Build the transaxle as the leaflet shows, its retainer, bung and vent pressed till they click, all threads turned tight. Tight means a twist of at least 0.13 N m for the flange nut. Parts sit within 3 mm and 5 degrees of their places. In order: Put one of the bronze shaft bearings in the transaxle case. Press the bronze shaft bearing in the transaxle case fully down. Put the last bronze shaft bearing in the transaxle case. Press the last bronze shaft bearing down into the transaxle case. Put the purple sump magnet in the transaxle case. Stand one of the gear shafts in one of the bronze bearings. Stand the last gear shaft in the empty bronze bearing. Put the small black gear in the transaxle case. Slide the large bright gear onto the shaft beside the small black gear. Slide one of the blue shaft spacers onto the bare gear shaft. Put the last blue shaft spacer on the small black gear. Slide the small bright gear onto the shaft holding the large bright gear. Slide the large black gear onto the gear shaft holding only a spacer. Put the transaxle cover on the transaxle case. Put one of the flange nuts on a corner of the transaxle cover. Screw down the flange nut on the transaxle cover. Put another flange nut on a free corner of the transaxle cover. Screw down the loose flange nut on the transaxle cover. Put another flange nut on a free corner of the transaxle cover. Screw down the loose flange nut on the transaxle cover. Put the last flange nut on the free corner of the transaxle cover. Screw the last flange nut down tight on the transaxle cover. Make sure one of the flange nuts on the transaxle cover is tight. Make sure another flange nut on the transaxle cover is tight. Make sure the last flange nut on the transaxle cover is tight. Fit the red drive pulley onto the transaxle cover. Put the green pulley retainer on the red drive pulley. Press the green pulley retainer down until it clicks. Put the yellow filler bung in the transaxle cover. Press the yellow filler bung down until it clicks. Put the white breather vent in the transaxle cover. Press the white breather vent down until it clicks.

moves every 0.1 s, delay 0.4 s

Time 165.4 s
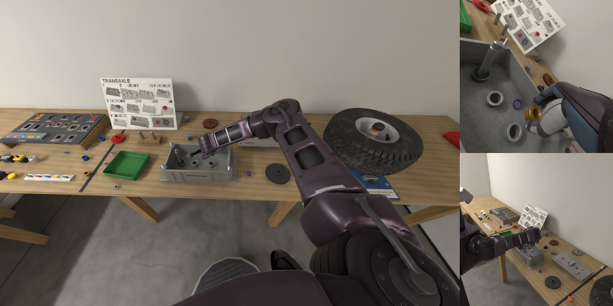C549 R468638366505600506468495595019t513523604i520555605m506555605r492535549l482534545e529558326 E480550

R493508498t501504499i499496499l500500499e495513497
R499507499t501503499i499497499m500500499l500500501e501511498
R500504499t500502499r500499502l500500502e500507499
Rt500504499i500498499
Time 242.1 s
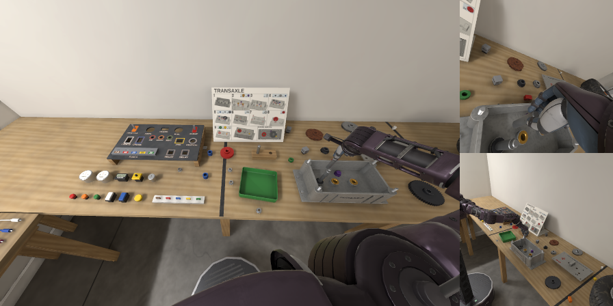C549 R608621346500600500569500572008t513528604i520547605m505551605r492535548l482534543e609553267 E480550

R501507498
R499505500
hold
hold
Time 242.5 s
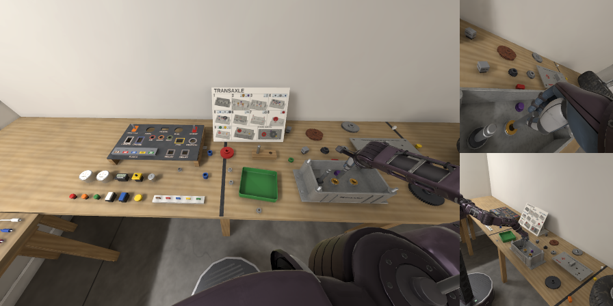C549 R618628340500600500572500569008t513528604i520547605m505551605r492535548l482534543e610553263 E480550

hold
hold
R498499500
R497500501
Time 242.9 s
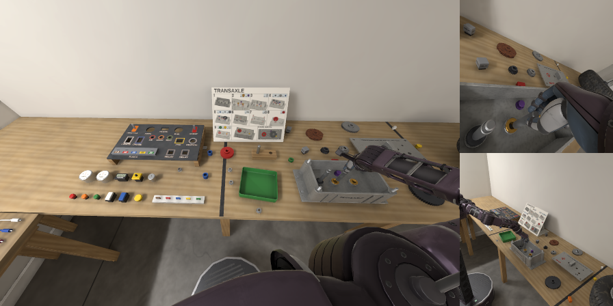C549 R618631339500600500572500569008t513528604i520547605m505551605r492535548l482534543e610553263 E480550

hold
hold
hold
hold
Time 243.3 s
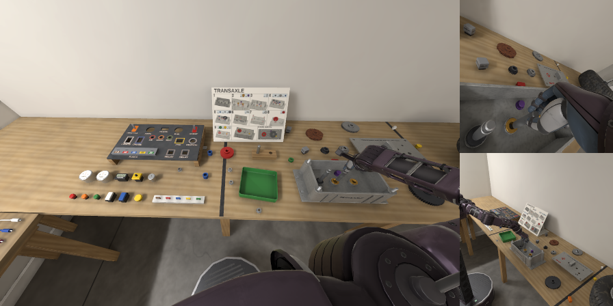C549 R618630339500600500572500569008t513528604i520547605m505551605r492535548l482534543e610553263 E480550

hold
hold
R499503500500500498500
R498507501500500496500
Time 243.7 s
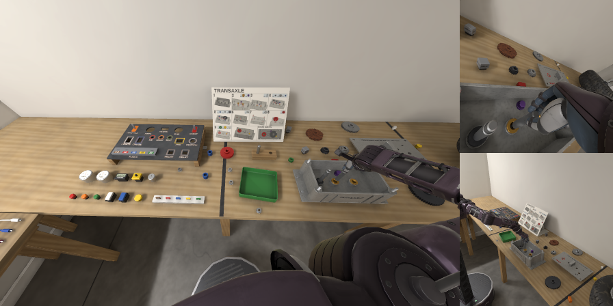C549 R618631340500600500572500569008t513528604i520547605m505551605r492535548l482534543e609553264 E480550

R498508501500500496500
R499508500
R499506499
R499504499
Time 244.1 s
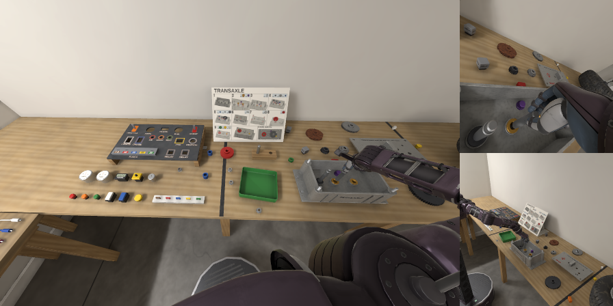C549 R618631340501600500572499569008t513528604i520547605m505551605r492535548l482534543e609553264 E480550

R499502500
hold
hold
hold
